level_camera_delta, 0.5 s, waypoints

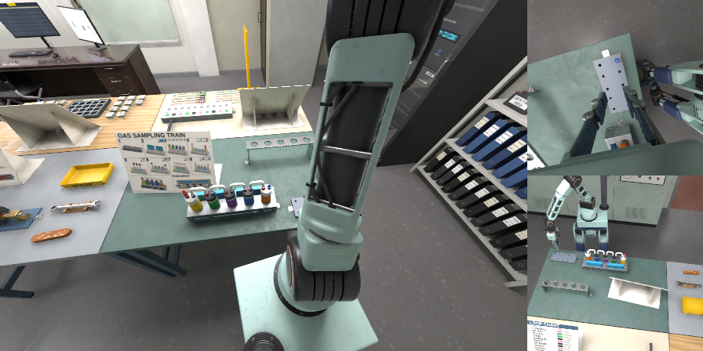R 276 579 401, -1 100 0, 12 0 -99, 38. Base. Head -16 52. Camera 753, 0 79 62, 100 0 0

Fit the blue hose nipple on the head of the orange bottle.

R567571491501501499500 B500500500 E500500
